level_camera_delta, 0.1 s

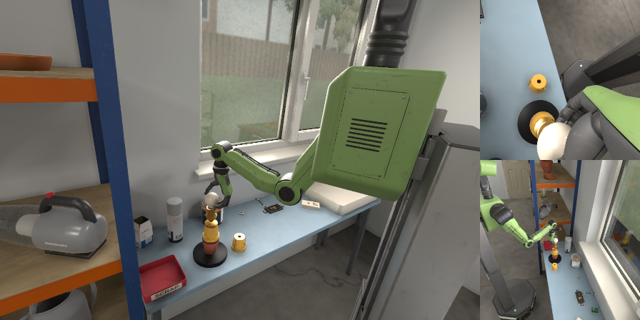R -75 516 862, -58 80 15, 77 60 -23, 52, tips 16 12 125, 21 79 125, 4 79 126, -13 73 122. Base. Camera 812, 3 36 93, 100 -7 0

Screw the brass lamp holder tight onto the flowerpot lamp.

R500499500501485501503t499498500i500502500m500502500r500503500 B500500500
